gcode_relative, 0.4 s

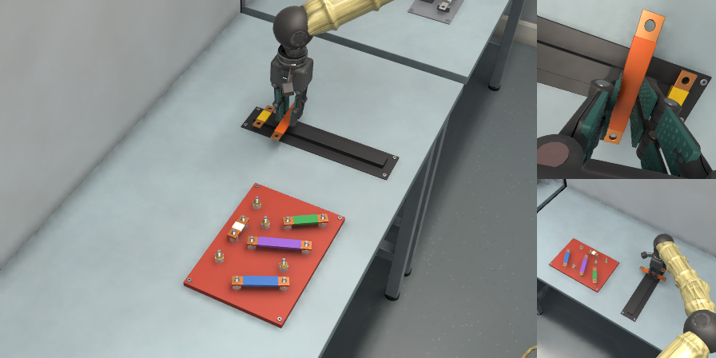R 907 -17 56, -1 0 -100, 99 15 -1, 21. Base. Camera 204 1202 1289, 37 -59 -72, -83 -55 3

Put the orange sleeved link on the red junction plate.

G91 G1 X-20.7 Y49.0 Z23.9 A0.1 B-0.1 C-9.6 S12.0
